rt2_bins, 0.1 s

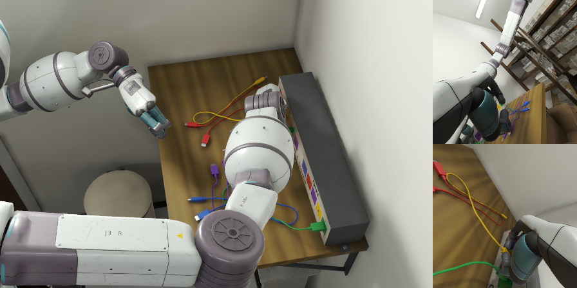R 754 238 49, 47 3 -88, 4 100 5, 1, tips 24 42 133, 27 71 135, 9 56 78. L 420 185 115, 43 -50 -76, -26 73 -63, 6, tips 24 -39 133, 26 -77 135, 9 -55 93. Base. Camera 418 -640 1205, 10 58 -81, 98 -18 -1

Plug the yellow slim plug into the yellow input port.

0 128 128 128 128 128 128 254 129 129 128 128 127 128 128 128 128 128 128 128 128 128 128 242 128 128 128 128 128 128 128 128 128 128 128 128
